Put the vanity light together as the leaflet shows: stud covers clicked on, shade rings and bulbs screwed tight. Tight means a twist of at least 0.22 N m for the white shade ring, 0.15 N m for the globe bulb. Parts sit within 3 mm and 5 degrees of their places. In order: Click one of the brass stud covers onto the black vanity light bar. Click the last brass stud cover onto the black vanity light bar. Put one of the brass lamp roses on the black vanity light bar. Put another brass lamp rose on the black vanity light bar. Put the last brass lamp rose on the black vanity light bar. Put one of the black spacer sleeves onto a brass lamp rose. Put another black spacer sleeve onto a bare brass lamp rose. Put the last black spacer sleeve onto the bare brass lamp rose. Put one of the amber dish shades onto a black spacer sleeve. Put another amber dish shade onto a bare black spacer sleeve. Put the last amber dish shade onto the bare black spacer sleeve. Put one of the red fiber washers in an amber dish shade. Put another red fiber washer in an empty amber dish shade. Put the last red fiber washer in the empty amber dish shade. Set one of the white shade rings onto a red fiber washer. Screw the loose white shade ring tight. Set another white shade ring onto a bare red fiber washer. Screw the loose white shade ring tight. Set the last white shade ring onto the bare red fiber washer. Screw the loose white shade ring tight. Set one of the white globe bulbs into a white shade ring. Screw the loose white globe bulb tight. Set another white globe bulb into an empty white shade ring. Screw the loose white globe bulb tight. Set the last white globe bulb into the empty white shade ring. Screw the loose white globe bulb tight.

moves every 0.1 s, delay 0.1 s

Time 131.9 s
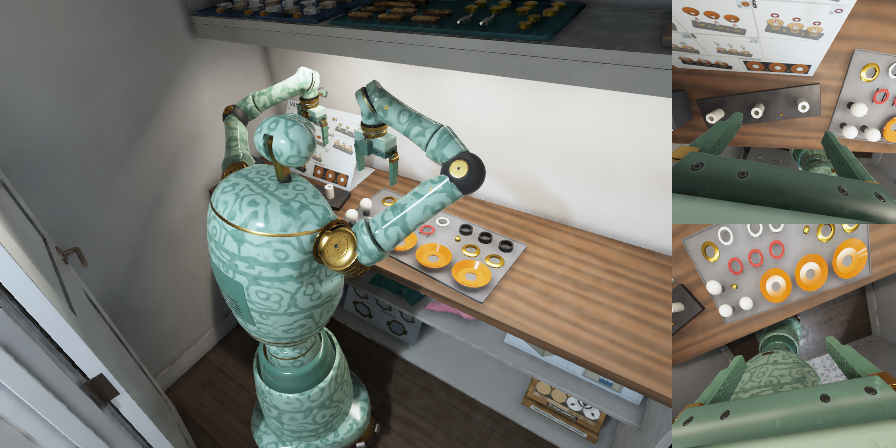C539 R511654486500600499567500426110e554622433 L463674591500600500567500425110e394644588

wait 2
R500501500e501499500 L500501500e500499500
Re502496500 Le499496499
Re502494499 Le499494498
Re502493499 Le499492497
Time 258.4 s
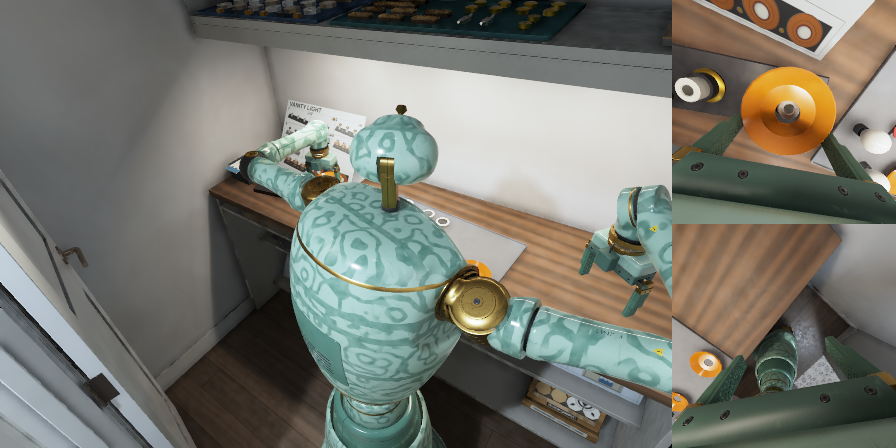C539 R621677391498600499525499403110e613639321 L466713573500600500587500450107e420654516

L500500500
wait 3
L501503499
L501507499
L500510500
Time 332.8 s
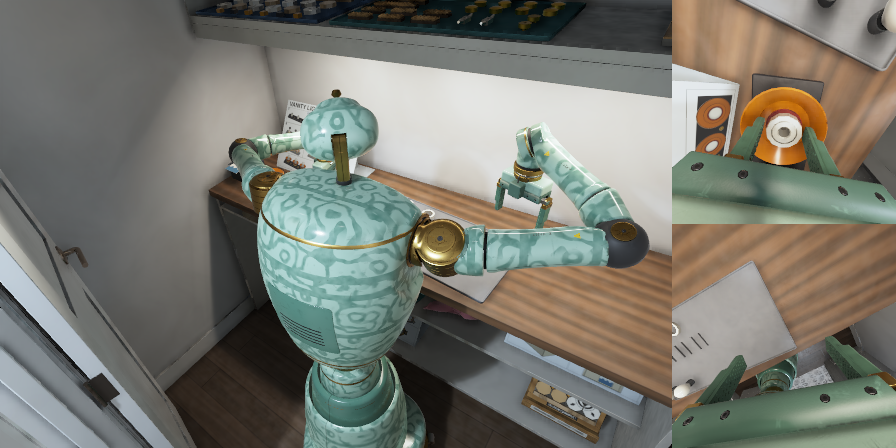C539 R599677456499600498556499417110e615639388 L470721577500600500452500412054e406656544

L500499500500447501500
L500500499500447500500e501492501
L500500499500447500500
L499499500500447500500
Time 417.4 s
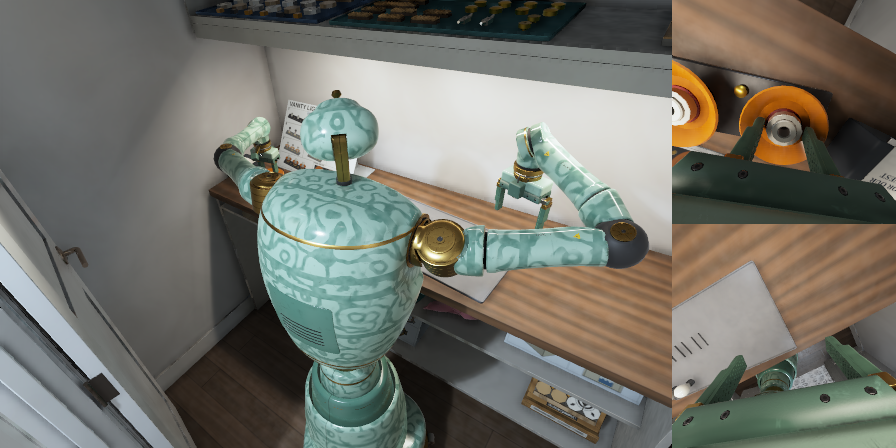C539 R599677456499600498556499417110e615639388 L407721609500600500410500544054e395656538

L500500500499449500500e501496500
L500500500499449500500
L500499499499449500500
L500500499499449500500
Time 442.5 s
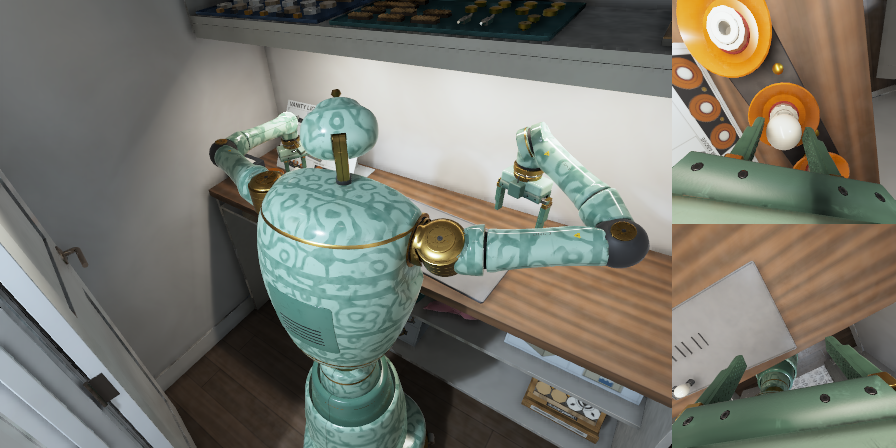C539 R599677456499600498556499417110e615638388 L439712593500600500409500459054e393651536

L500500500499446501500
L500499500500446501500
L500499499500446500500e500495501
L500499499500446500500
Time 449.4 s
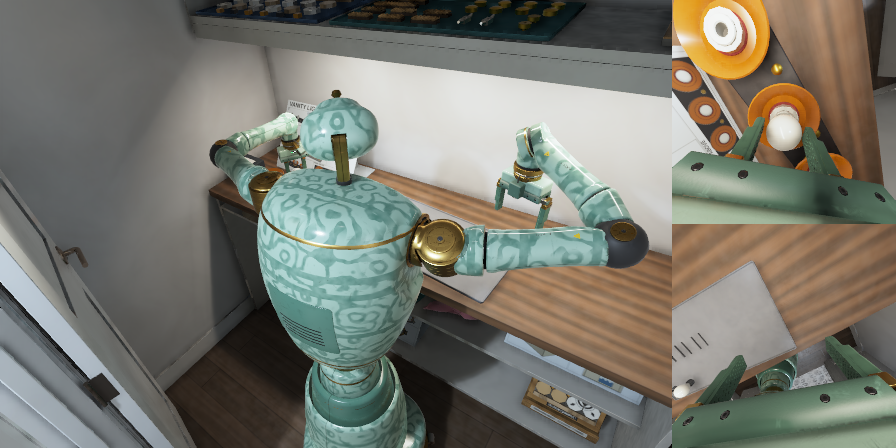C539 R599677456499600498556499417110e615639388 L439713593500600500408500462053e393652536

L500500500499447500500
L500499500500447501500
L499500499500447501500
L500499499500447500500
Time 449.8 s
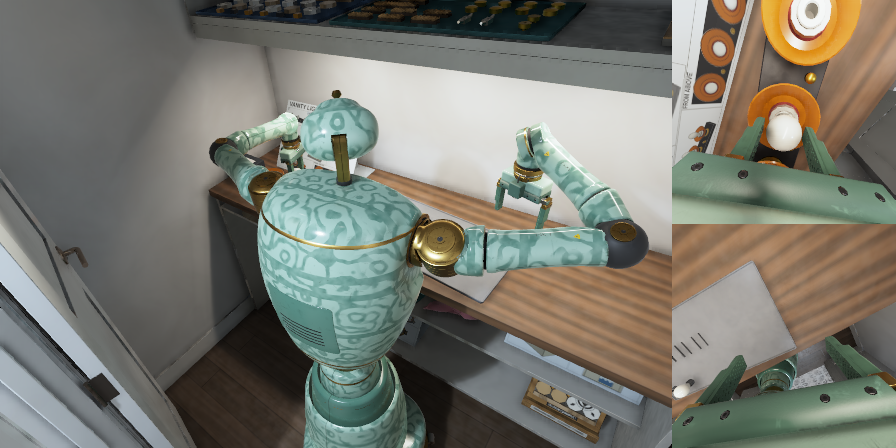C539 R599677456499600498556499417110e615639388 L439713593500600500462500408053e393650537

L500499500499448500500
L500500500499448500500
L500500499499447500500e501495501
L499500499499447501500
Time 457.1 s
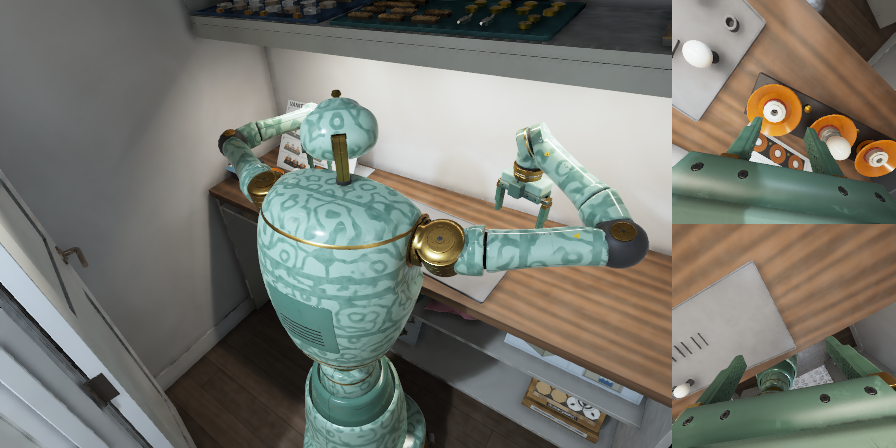C539 R599677456499600498556499417110e615639388 L466699574500600500402500522059e401646542

L526499482500482500500
L528500480500483500500
L533502478500487500500
L538504474
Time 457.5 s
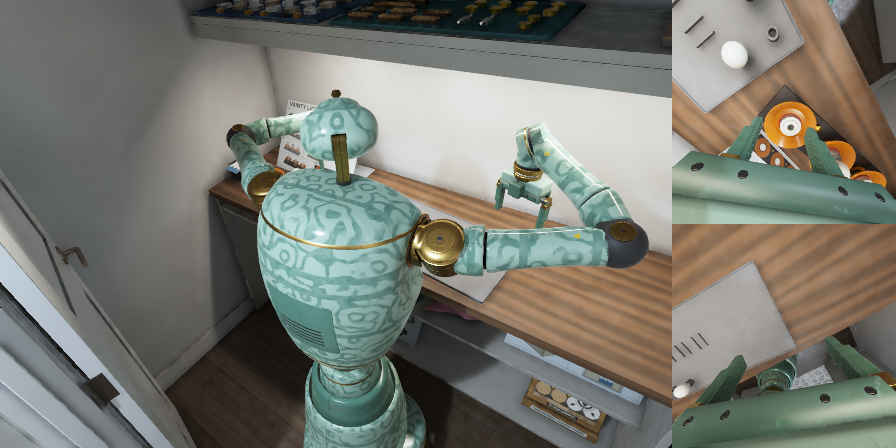C539 R599677456499600498556499417110e615639388 L478699567500600501400500496059e408643545

L542508472
L542512471e539496509
L537518474500500500500e537500507
L529524480500500500500
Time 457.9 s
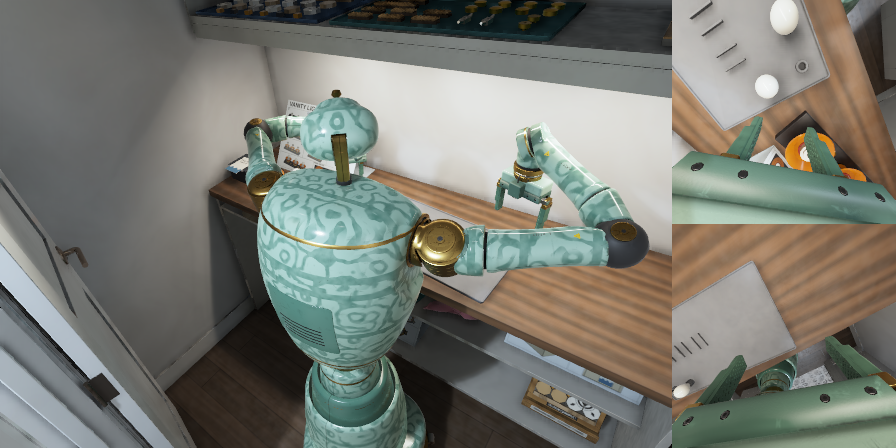C539 R599677456499600498556499417110e615639388 L496702555500600500400500491059e423642549

L519526487
L509521494
L502513499
L499506500
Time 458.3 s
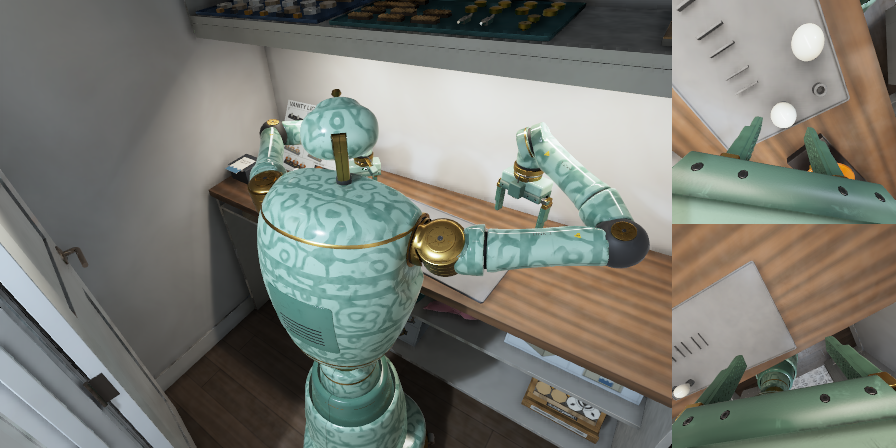C539 R599677456499600498556499417110e615638388 L505712549499600500400499491059e433646551

L499502500
hold
hold
hold
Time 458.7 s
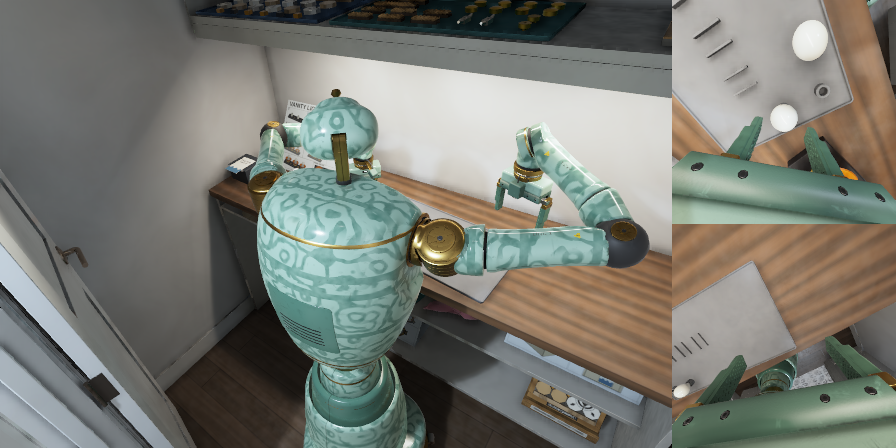C539 R599677456499600498556499417110e615638388 L505714549500600500400500491059e433647551

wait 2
L500505500
L500511501
L500518500
L500523500
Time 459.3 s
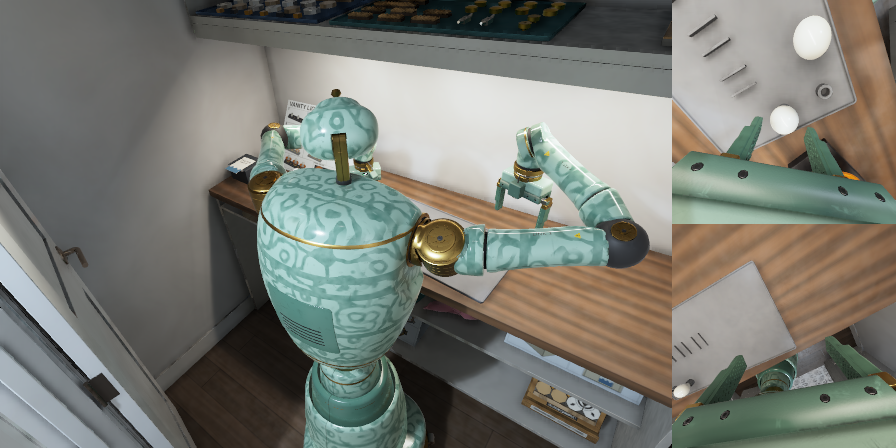C539 R599677456499600498556499417110e615638388 L505717549500600500400500491059e433648551

L499520500
L499513500
L500507500
L500503500
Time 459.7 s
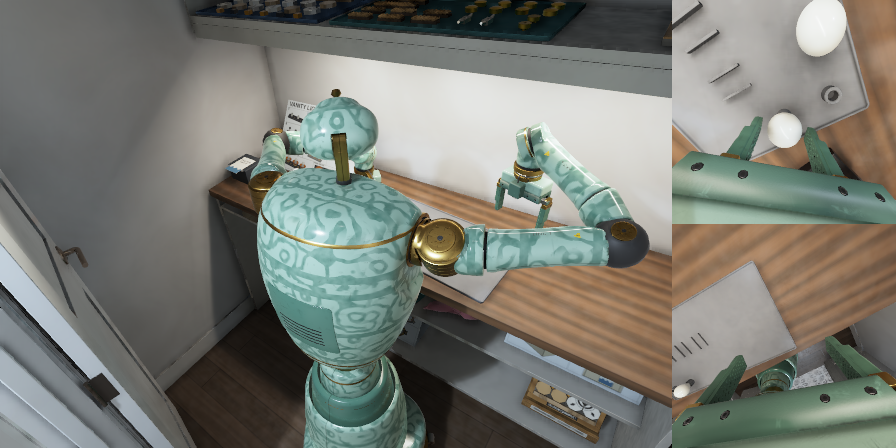C539 R599677456499600498556499417110e615638388 L505725549500600500400500491059e433653551

L500501499
hold
hold
L500499500500500500479
hold
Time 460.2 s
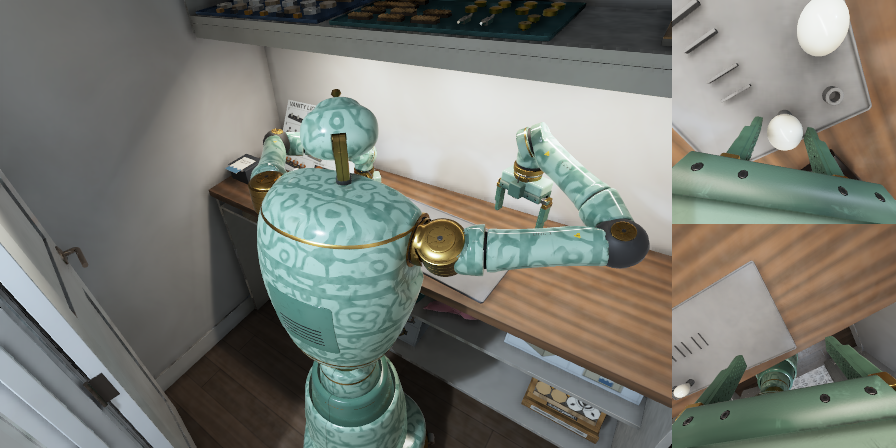C539 R599677456499600498556499417110e615638388 L505726549500600500400500491059e434654551

hold
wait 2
L499500499500500500494
hold
hold
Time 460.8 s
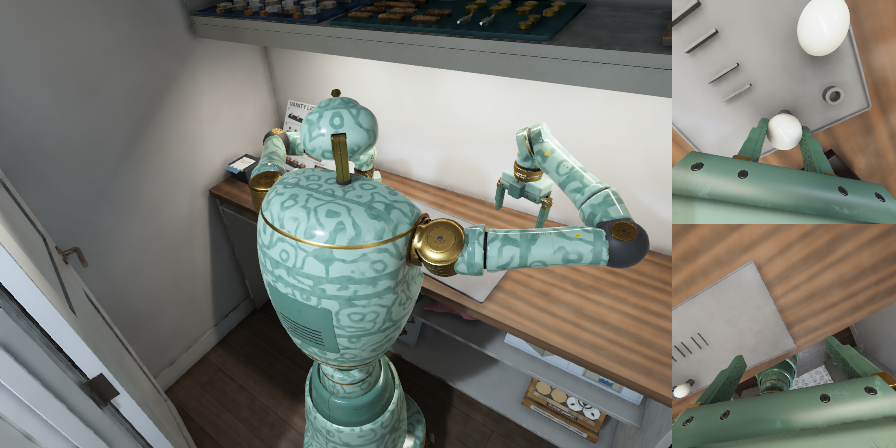C539 R599677456499600498556499417110e615638388 L505725549500600500400500491043e434654551

L500500500
L500499500
L500494500
L499486500
L499475500500496500500
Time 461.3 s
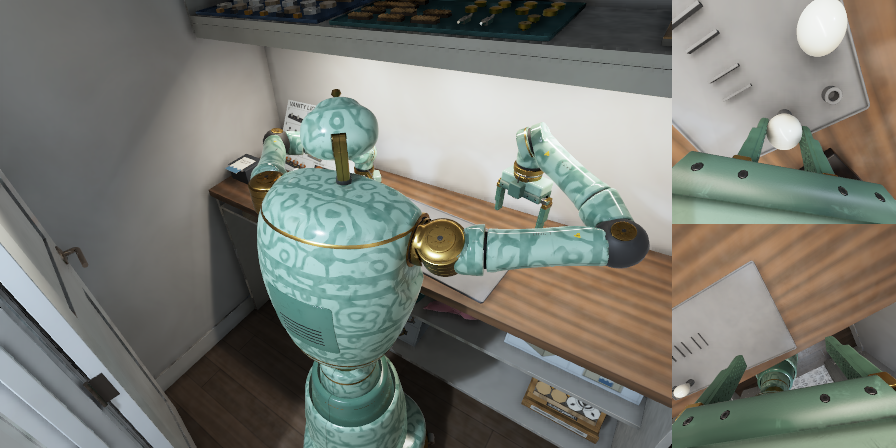C539 R599677456499600498556499417110e615639388 L505724549500600500400500491043e434653551

L497467501500492500500
L492463506500489500500
L485464511500486500500
L477469518500484500500
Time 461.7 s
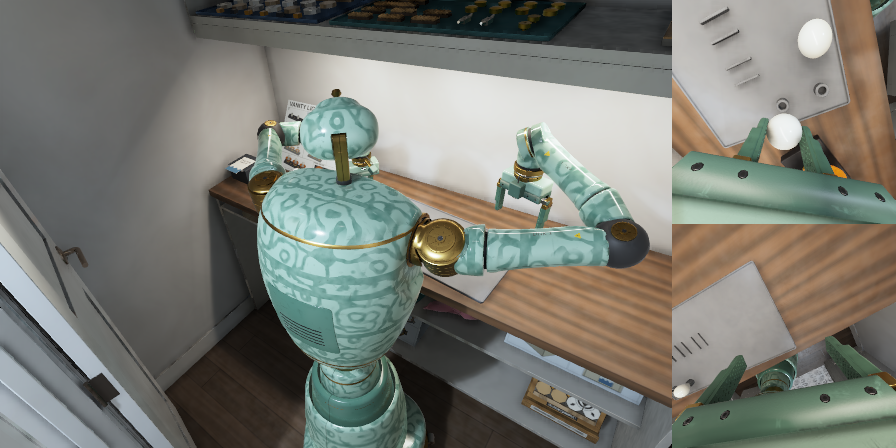C539 R599677456499600498556499417110e615638388 L503712550500600500402500481043e431646551

L471478523500483500500
L467487526499482501500
L465493527499481501500
L464497529500481500500
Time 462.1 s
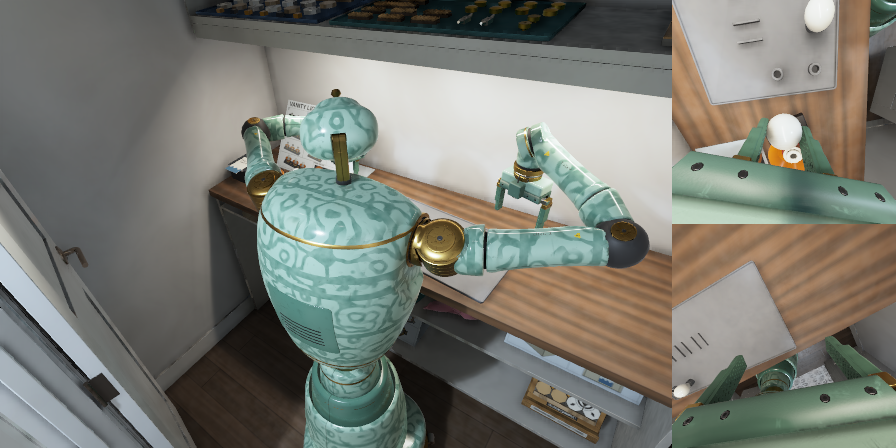C539 R599677456499600498556499417110e615639388 L490702561500600500411500454043e419641548

L464500529501483500500
L466503528500484500500
L469506525500486500500
L479510517500491501500
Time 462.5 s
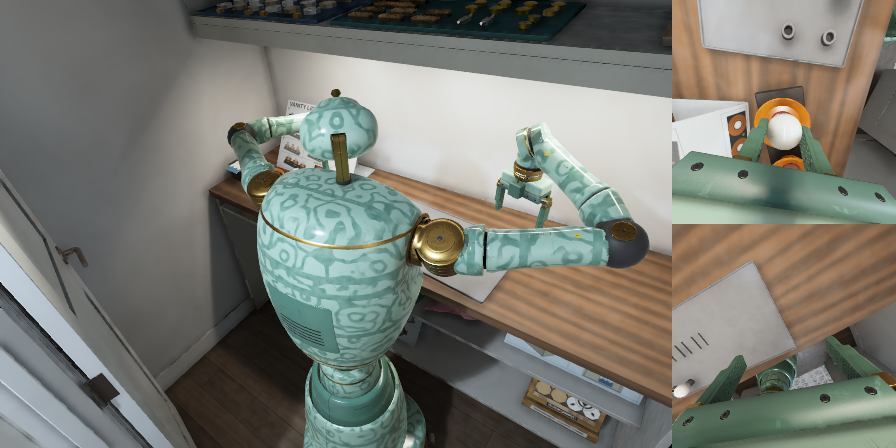C539 R599677456499600498556499417110e615639388 L474702573501600499426500433043e408643545

L490511508501495501500
L497508502
hold
L500500500
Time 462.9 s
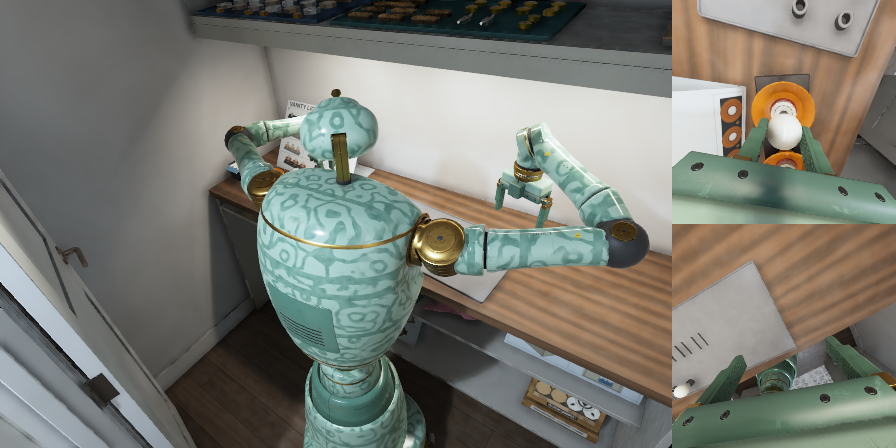C539 R599677456499600498556499417110e615639388 L470706577500600500431500428043e405645544

hold
hold
hold
L500500499
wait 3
L499503500
L499507501
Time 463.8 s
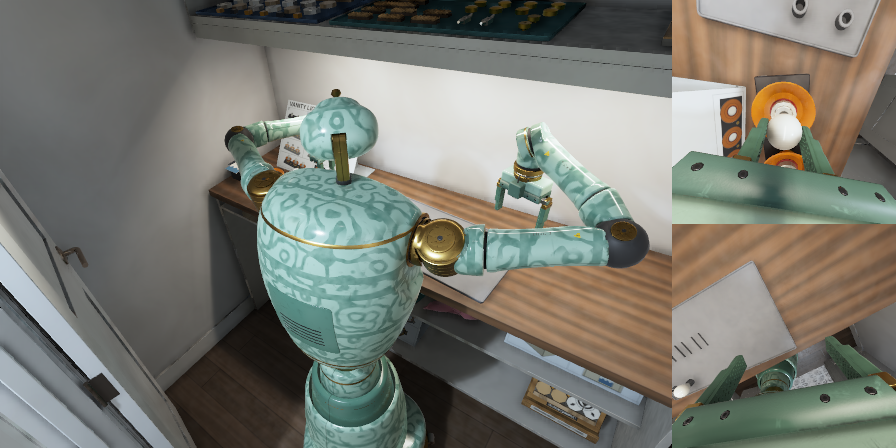C539 R599677456499600498556499417110e615638388 L470706577500600500431500428043e405645544

L499509501
L499509500
L499507500
L500505500
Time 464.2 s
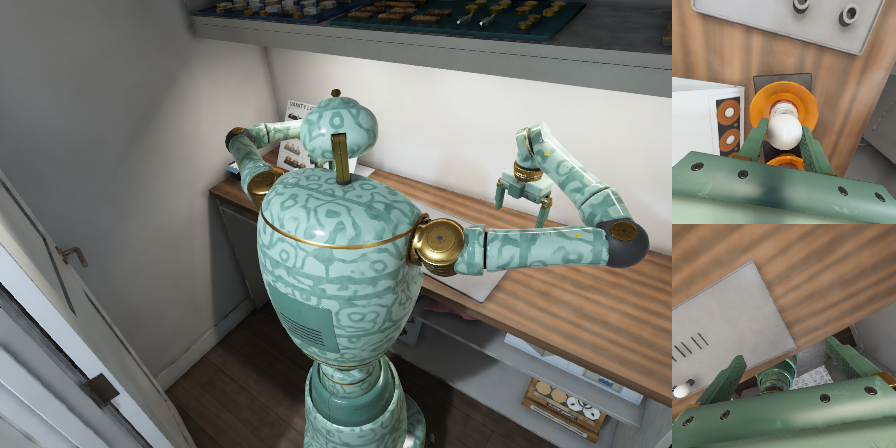C539 R599677456499600498556499417110e615638388 L470710577500600500431500428043e406646544

hold
hold
L500501500
hold
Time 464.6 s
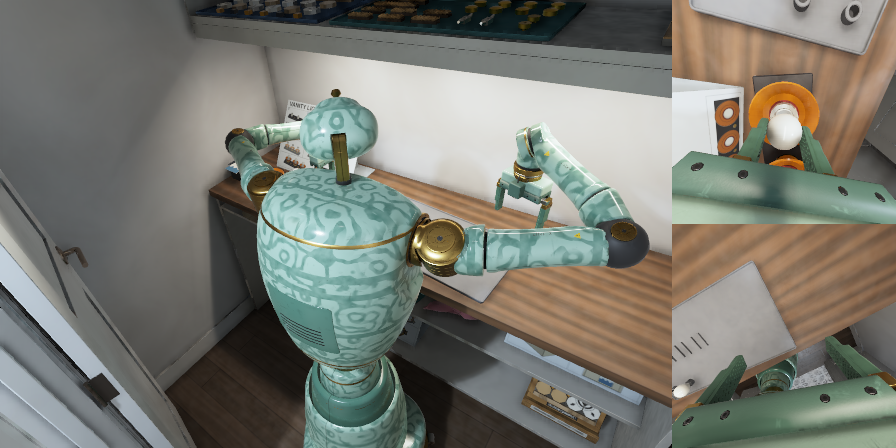C539 R599677456499600498556499417110e615638388 L470711577500600501431501428043e405647544

hold
L500501500499521500500e501500501
L500501500499543500500
L500501500500552500500
L500501500500553500500
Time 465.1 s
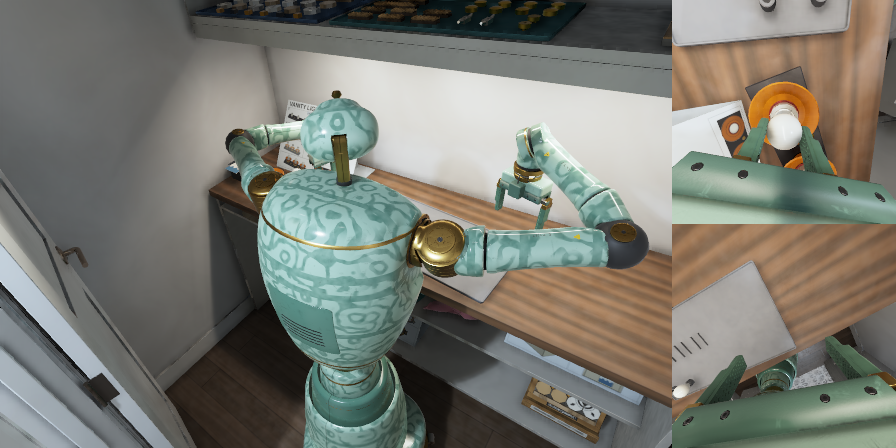C539 R599677456499600498556499417110e615639388 L470711577500600500408500461043e405647544

L499501500500553500500e500504500
L499501499500554500500
L499501500500554500500
L499501500500553499500
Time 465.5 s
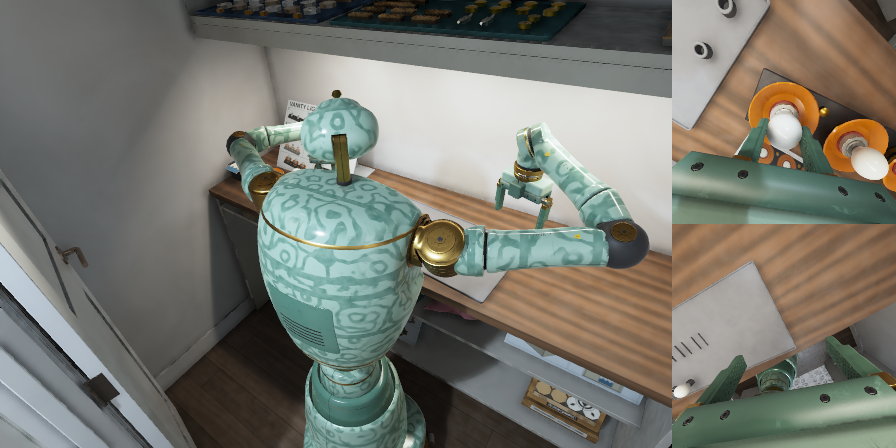C539 R599677456499600498556499417110e615639388 L470711577500600500407500538043e405650544

L499501500500553499500
L499500500500552499500e500503500
L498500500500553499500
L498500500500550499510
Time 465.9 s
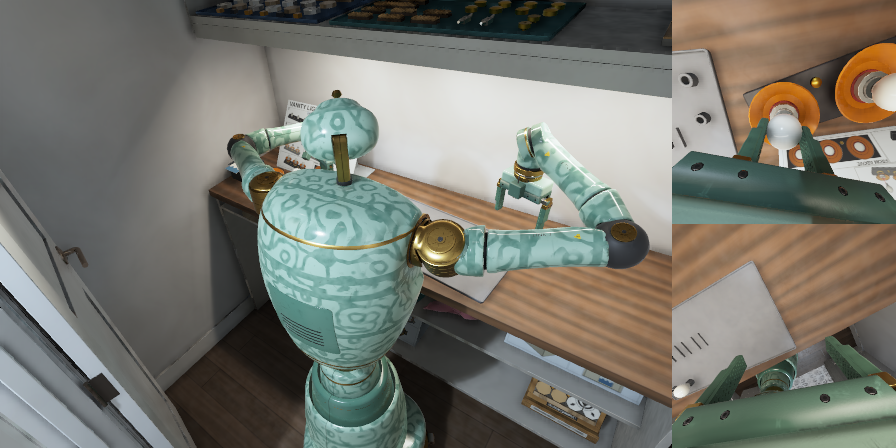C539 R599677456499600498556499417110e615639388 L470711577500600500460499592043e405652544

L498500500499531500500
L498500500499511500500
L500500500
L500499500500497500500
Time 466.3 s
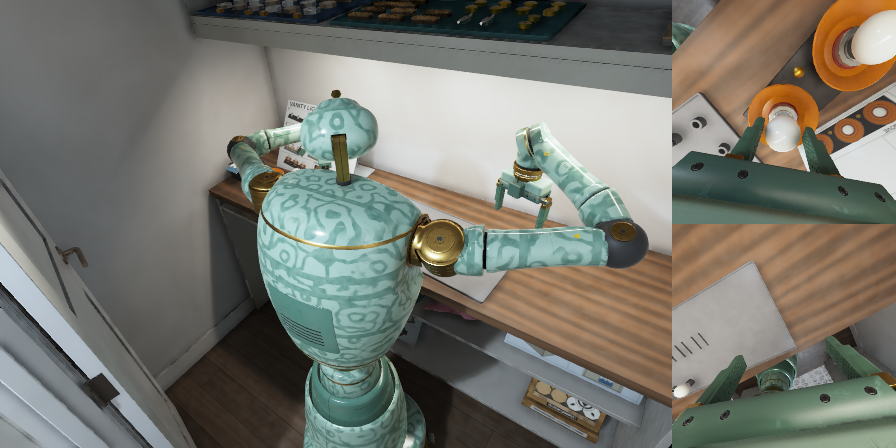C539 R599677456499600498556499417110e615639388 L470712577500600500497500600053e405653544

L501499500500478500500
L501499499500457500500
L500499499500448500500
L500499500500446501500
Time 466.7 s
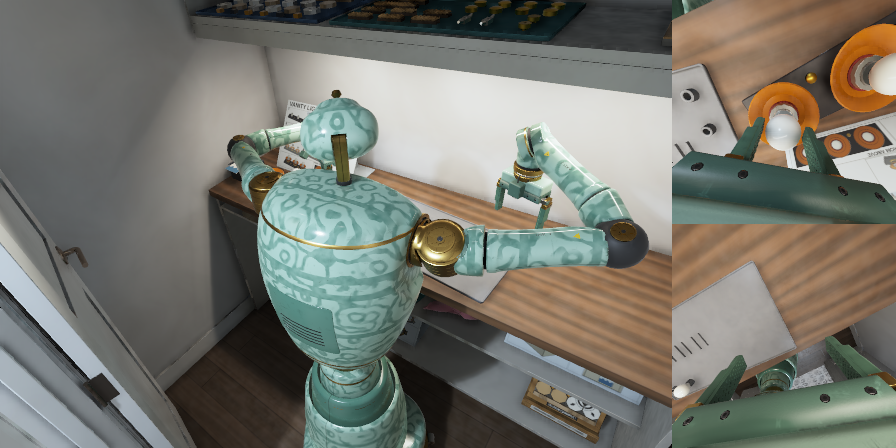C539 R599677456499600498556499417110e615639388 L470712577500600500457500590053e405653544

L500500500500446501500e500492500
L500500500501446500500
L500499499500446500500
L499499499500446501500
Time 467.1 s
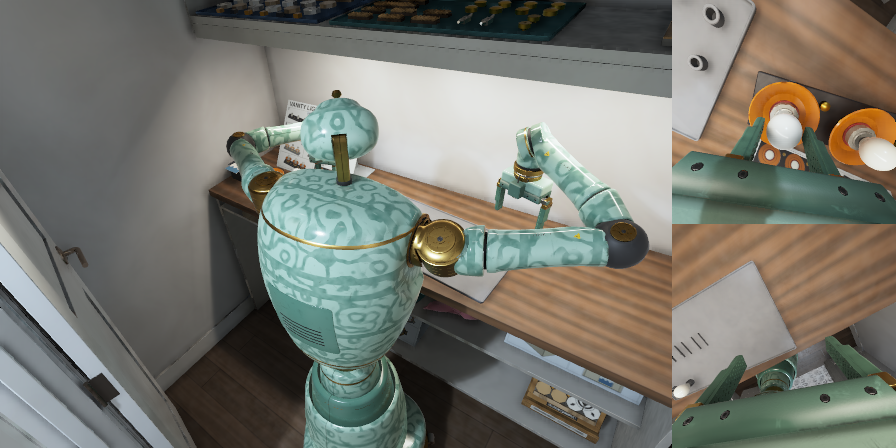C539 R599677456499600498556499417110e615639388 L470712577500600500405500532053e405650544

L500500500500446501500
L500500500500447500500e501491500
L500499500500446500500
L500499499500446501500
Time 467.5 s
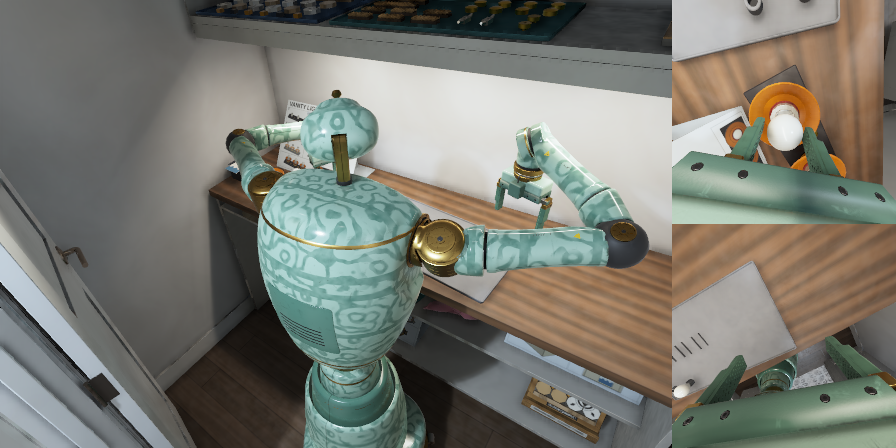C539 R599677456499600498556499417110e615639388 L470712577500600500411500454053e406648544

L500500499500446501500
L500500499500446500500
L500499500500446500500
L499500500499446500500
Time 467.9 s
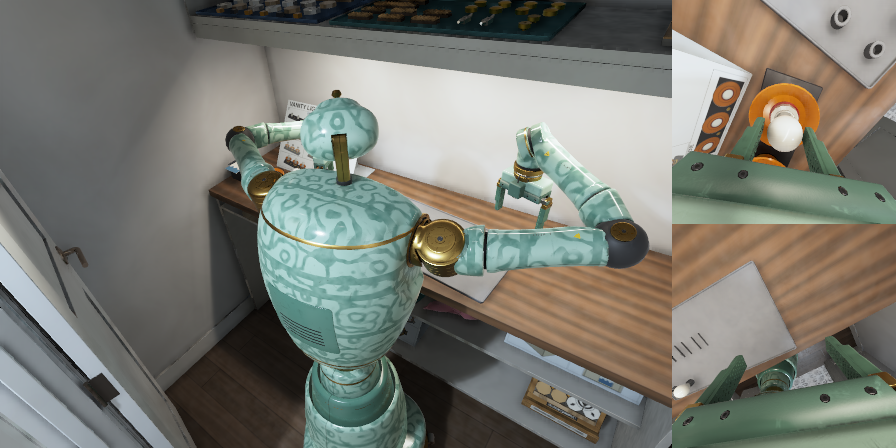C539 R599677456499600498556499417110e615639388 L470712577500600500471500404053e406645544

L500499500500447501500e502491500
L499500499500446501500
L500499499500446500500
L500499499500446500500
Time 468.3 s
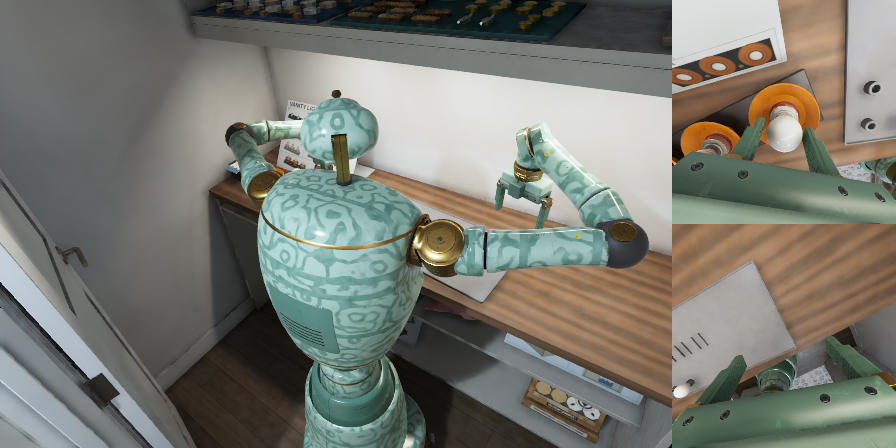C539 R599677456499600498556499417110e615639388 L470712577500600500549500413053e407642544

L500499500500446500500
L500500500499447500500e503490500
L500500500499446500500
L499499499500446501500e501497500
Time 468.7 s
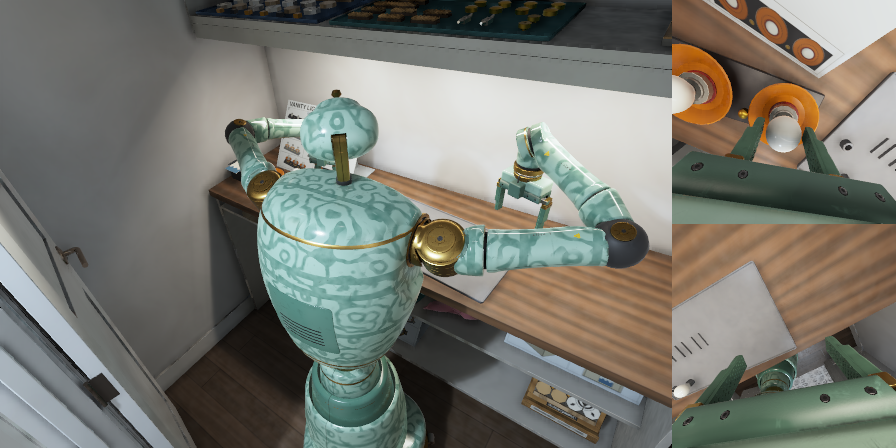C539 R599677456499600498556499417110e615639388 L470712577500600500596500473053e407639544

L499500499500446501500
L500500500500446501500e500502499
L500499500500446500500
L499499499500450500500
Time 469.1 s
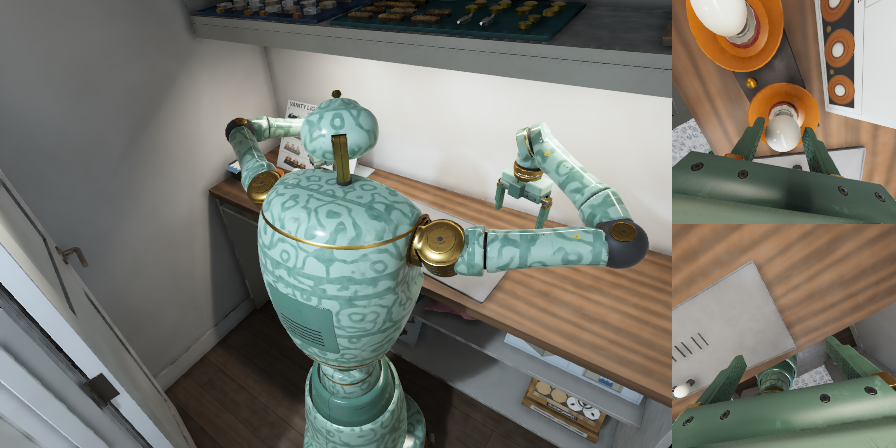C539 R599677456499600498556499417110e615639388 L470712577500600500586500551053e408638544

L500499499500469500500
L500500500500489500500
L500500500
L500499500500500500485
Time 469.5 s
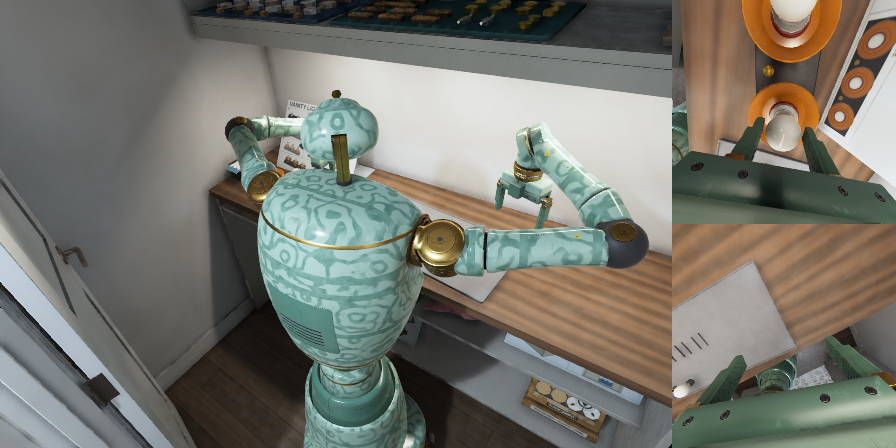C539 R599677456499600498556499417110e615639388 L470712577500600500561500580053e408637544

L500499499
hold
hold
L500499500500504500494
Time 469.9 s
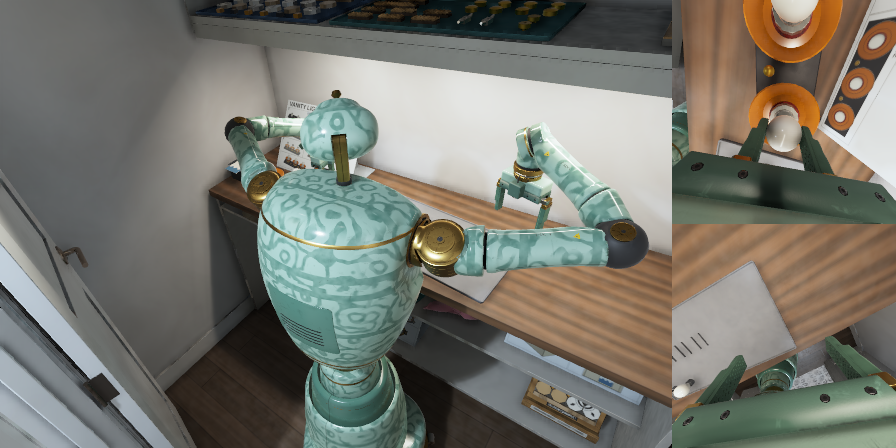C539 R599677456499600498556499417110e615639388 L470712577500600500561500580043e408637544

L500499500500522500500
L500499500500542500500
L500499500500552500500
L500499500500554499500
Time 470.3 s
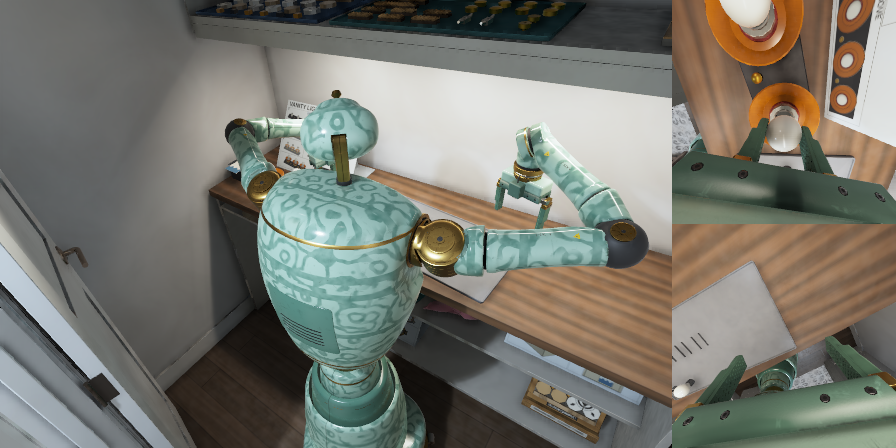C539 R599677456499600498556499417110e615639388 L470712577500600500582500557043e407639544

L500499500500554499500
L500499500500554499500
L500499500500554499500
L500499500500554499500
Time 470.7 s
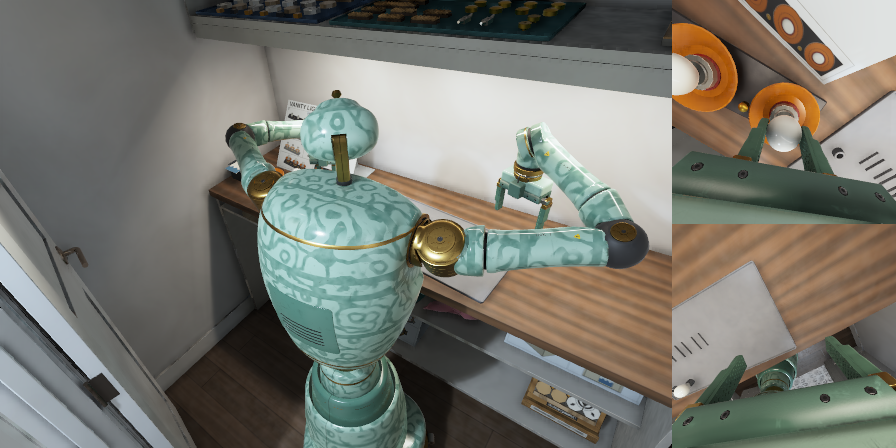C539 R599677456499600498556499417110e615639388 L470712577499600500595501470043e407643544

L500499500500554499500e499504500
L500499500500554498500
L500499500499553498500
L500499500499553499500
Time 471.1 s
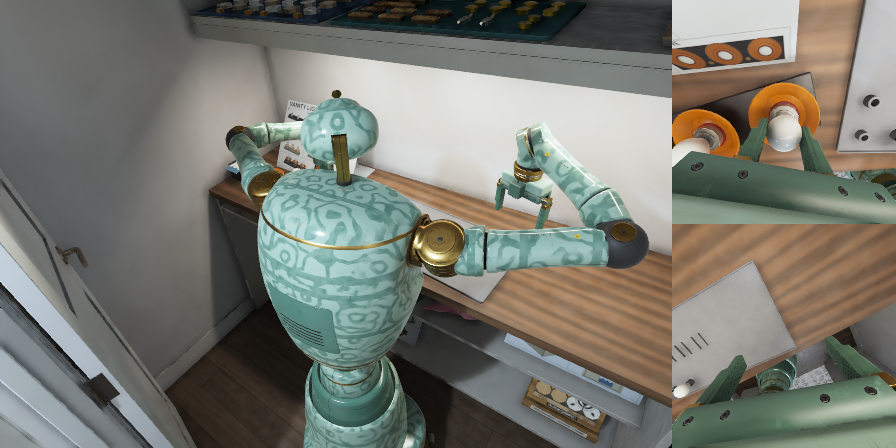C539 R599677456499600498556499417110e615639388 L470712577499600501545501411043e406645544

L500499500499554499500
L500499500499554499500
L500499500499554500500e500503500
L500499501499554500500
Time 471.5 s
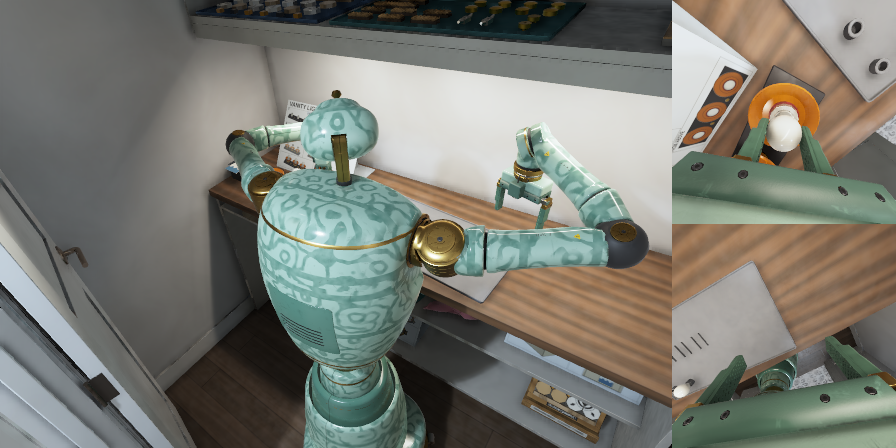C539 R599677456499600498556499417110e615639388 L470712577500600501467501405043e405648544

L500499501499554500500
L500499501499553500500
L500499501500553500500
L500499501500554500500
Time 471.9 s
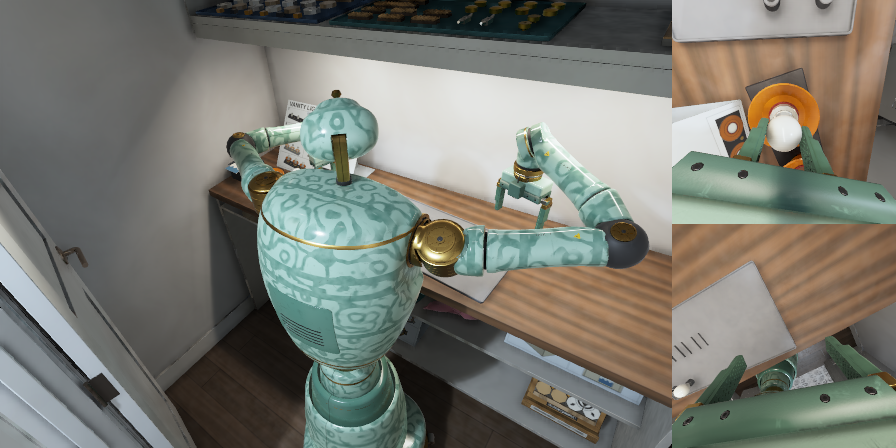C539 R599677456499600498556499417110e615639388 L470712577500600500410500457043e405651544

L500499501500554500500e500503500
L500499501500554500500
L500499501500554500500
L500499501500554499500
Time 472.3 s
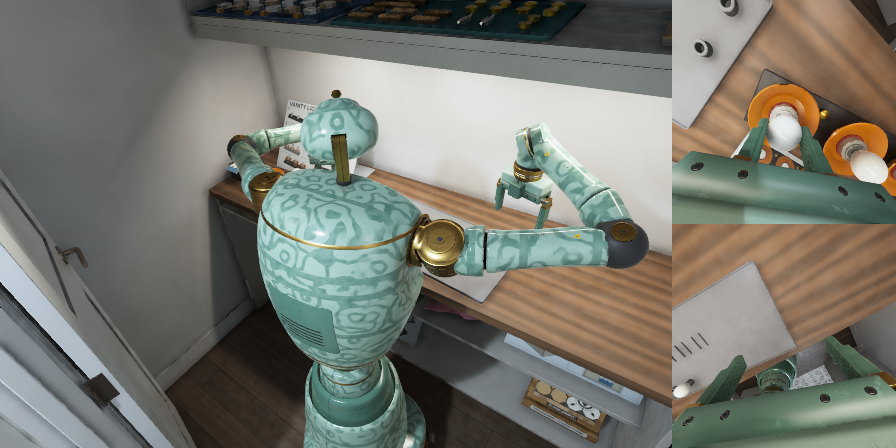C539 R599677456499600498556499417110e615639388 L470712577500600500403500526043e405653544

L500499501500554499500
L500499501500554499500e500503500
L501499501500554499500
L501499501500550499500
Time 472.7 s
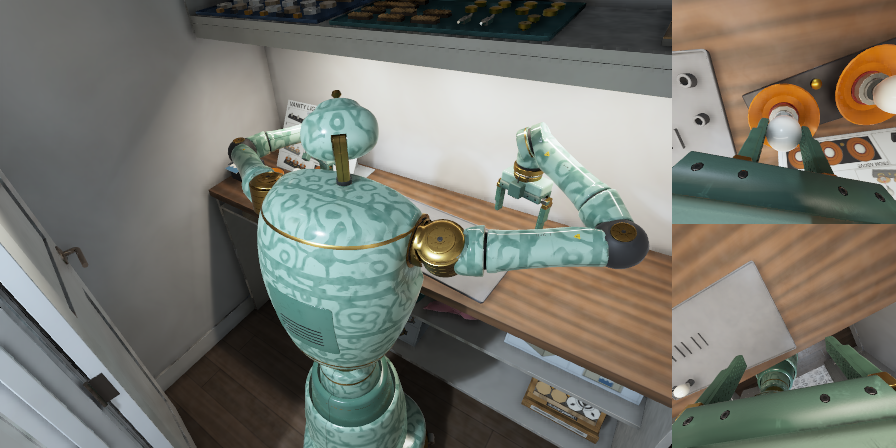C539 R599677456499600498556499417110e615639388 L470712577499600500460500592043e405655544

L501499500500532499500
hold
hold
hold
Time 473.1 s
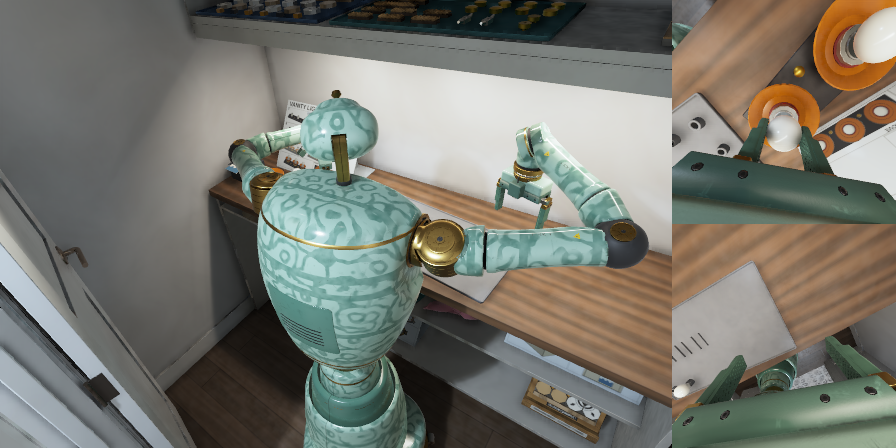C539 R599677456499600498556499417110e615639388 L470712577500600500497500600043e405657544

L500499500500500499511
hold
hold
hold
L500499499499488500500
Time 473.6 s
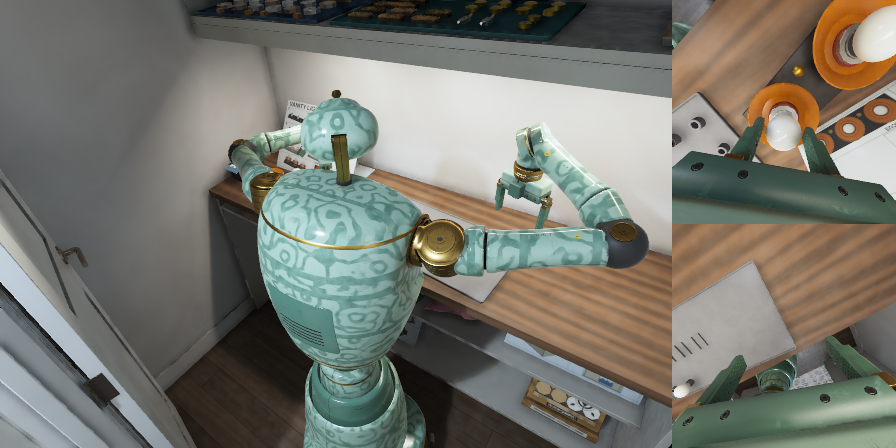C539 R599677456499600498556499417110e615639388 L470712577500600501498499600054e405657544

L500500499499466501500
L500500499500451501500
L500499500501447500500
L499499500500446500500
